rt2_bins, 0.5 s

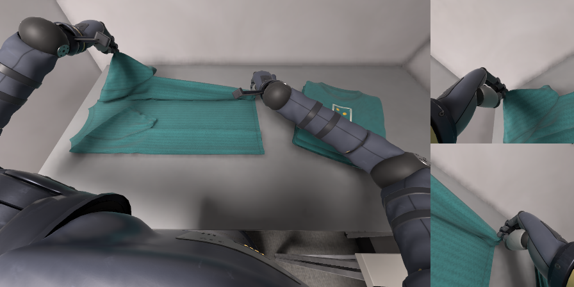R 652 28 65, 40 12 -91, 87 26 42, 0, tips 13 56 118, 20 55 125, 2 57 125, -12 51 122, -27 53 109. L 545 509 200, 45 14 -88, -84 -26 -47, 0, tips 14 -51 120, 22 -55 126, 4 -51 124, -13 -47 122, -27 -49 109. Base. Head 17 57. Camera 117 21 491, 52 16 -84, 29 -96 0

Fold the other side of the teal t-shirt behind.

0 133 130 130 128 128 128 255 128 128 128 128 128 128 128 128 128 128 128 128 128 128 128 144 132 130 128 128 128 255 128 128 128 128 128 128 128 128 128 128 128 128 128 128 128 128 128 128 128 128
